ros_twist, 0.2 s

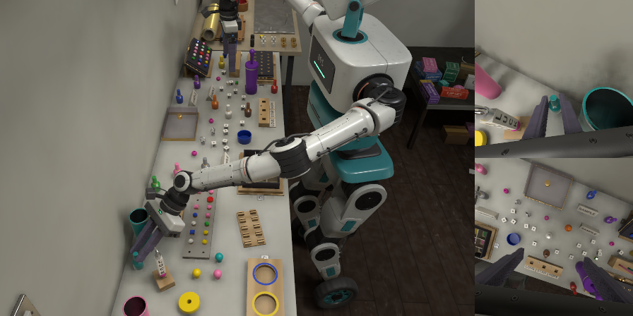R 379 -340 262, 0 0 -100, 0 -100 0, 128. L 752 344 58, 63 30 -71, 43 -90 0, 24. Base. Camera 578 1018 1029, -12 -72 -69, -99 17 0

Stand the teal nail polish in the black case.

right_twist: {linear: {x: 0.000, y: 0.000, z: 0.000}, angular: {x: 0.00, y: 0.00, z: 0.00}}
right_gripper: {position: 0.128}
left_twist: {linear: {x: 0.011, y: 0.006, z: -0.013}, angular: {x: 0.00, y: 0.00, z: 0.00}}
left_gripper: {position: 0.024}
cmd_vel: {linear: {x: 0.000, y: 0.000}, angular: {z: 0.00}}
